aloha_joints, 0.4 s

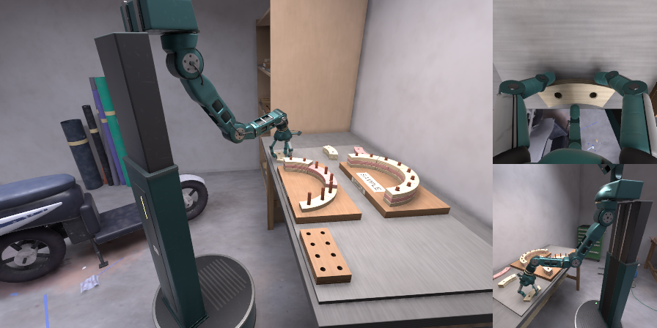R joints 7 26 75 18 -65 151, 590 -28 36, 0 0 -100, -94 -34 0, 72, tips 0 -45 153, 38 22 152, -39 22 152. Torso joints 727. Base. Camera -373 -811 573, 60 68 -43, 73 -68 -5
[0.117, 0.459, 1.304, 0.320, -1.141, 2.634, 0.49, 0.000, -0.045, 0.153, 0.038, 0.022, 0.152, -0.039, 0.022, 0.152, 0.727, 0.000, 0.000, 0.000]

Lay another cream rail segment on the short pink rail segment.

[0.117, 0.456, 1.279, 0.325, -1.113, 2.624, 0.32, 0.000, -0.035, 0.153, 0.032, 0.019, 0.152, -0.033, 0.019, 0.152, 0.727, 0.000, 0.000, 0.000]
